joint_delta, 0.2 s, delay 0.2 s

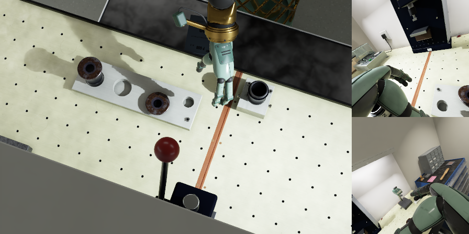R joints 158 18 78 114 82 45 -14, 338 112 440, 23 90 -36, 96 -28 -9, 81, tips 13 -10 103, 18 89 104, 3 90 105. L joints 125 7 -38 111 13 15 63, 381 451 96, 35 4 -93, 1 -100 -4, 69, tips 12 2 105, 18 -81 106, 3 -80 105. Torso joints 773. Camera 573 786 1182, -9 -27 -96, -91 42 -3

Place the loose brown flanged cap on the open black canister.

R500499501499501500500500 L407455493240479247447501t500500500i500500500
